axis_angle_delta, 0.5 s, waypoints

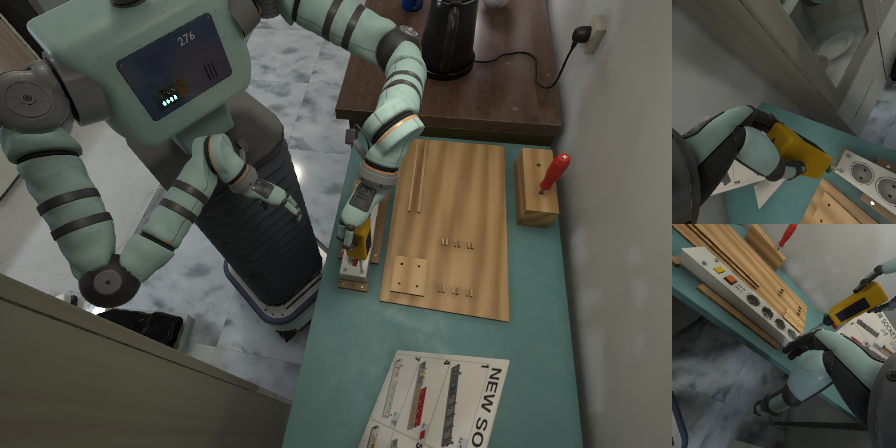R 270 4 120, 0 0 -100, 91 42 0, 74, tips 12 -4 104, 18 83 105, 3 83 105. L 484 47 238, 0 0 -100, -24 97 0, 37, tips 13 -14 104, 18 -65 105, 4 -62 105. Base. Camera 731 -160 819, -42 28 -86, 68 73 -9

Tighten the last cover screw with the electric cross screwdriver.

right position: 0.0 0.0 0.0; rotation: -0.55 0.84 -0.03 0.1; gripper: 7.4; index: 0.0 0.0 0.0; middle: 0.0 0.0 0.0
left position: 0.0 0.1 -0.4; rotation: 0.86 0.51 -0.02 0.2; gripper: 2.2; thumb: 0.2 -2.5 -0.6; index: -0.1 1.7 -0.4; middle: 0.0 0.5 -0.1
base: 0.0 0.0 0.0
